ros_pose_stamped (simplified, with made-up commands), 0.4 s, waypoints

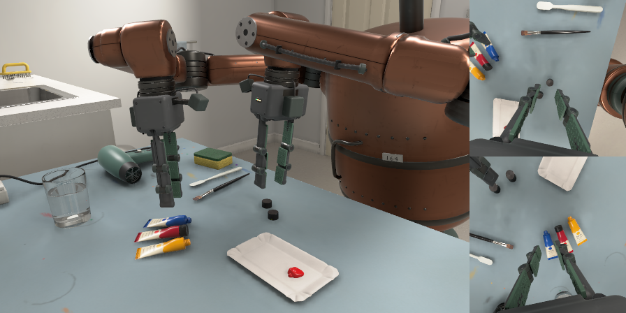R 705 -129 69, 2 8 -100, 74 67 6, 36. L 523 -45 75, 9 -6 -99, -99 12 -10, 39. Camera 994 434 348, -59 -74 -33, -77 63 -4
right_pose: {position: {x: 0.7054, y: -0.1292, z: 0.0694}, orientation: {x: -0.407, y: -0.912, z: -0.039, w: 0.008}}
right_gripper: {position: 0.0360}
left_pose: {position: {x: 0.5229, y: -0.0446, z: 0.0751}, orientation: {x: -0.661, y: 0.748, z: -0.052, w: 0.015}}
left_gripper: {position: 0.0389}

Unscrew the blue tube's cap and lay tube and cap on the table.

right_pose: {position: {x: 0.7038, y: -0.1669, z: 0.1106}, orientation: {x: -0.408, y: -0.896, z: -0.125, w: -0.121}}
right_gripper: {position: 0.0799}
left_pose: {position: {x: 0.5200, y: 0.0024, z: 0.1226}, orientation: {x: -0.643, y: 0.727, z: -0.233, w: 0.055}}
left_gripper: {position: 0.0805}
